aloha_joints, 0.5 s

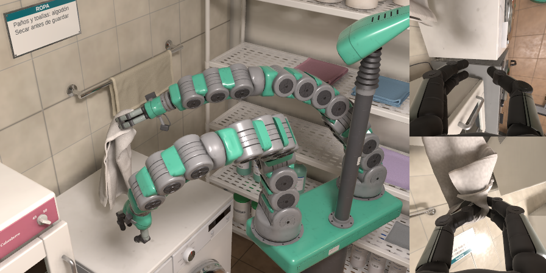R joints -79 13 3 11 -32 12 -42, 371 618 1273, 50 76 -42, -73 63 27, 0, tips 0 -3 141, 12 15 148, -12 14 148. L joints 71 4 23 18 -19 28 -73, 95 741 1079, 44 4 -90, -88 -20 -44, 33, tips 0 26 145, 12 -24 146, -12 -25 147. Camera -899 1138 2051, 71 -46 -53, -55 -84 0
[1.242, 0.078, 0.401, 0.316, -0.327, 0.489, -1.274, 0.26, 0.000, 0.026, 0.145, 0.012, -0.024, 0.146, -0.012, -0.025, 0.147, -1.379, 0.231, 0.049, 0.185, -0.560, 0.215, -0.734, 0.00, 0.000, -0.003, 0.141, 0.012, 0.015, 0.148, -0.012, 0.014, 0.148]

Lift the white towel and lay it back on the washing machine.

[1.288, 0.087, 0.413, 0.307, -0.328, 0.484, -1.178, 0.26, 0.000, 0.026, 0.145, 0.012, -0.024, 0.146, -0.012, -0.025, 0.146, -1.408, 0.278, 0.046, 0.126, -0.489, 0.236, -0.818, 0.00, 0.000, 0.012, 0.133, 0.012, -0.006, 0.137, -0.012, -0.007, 0.137]
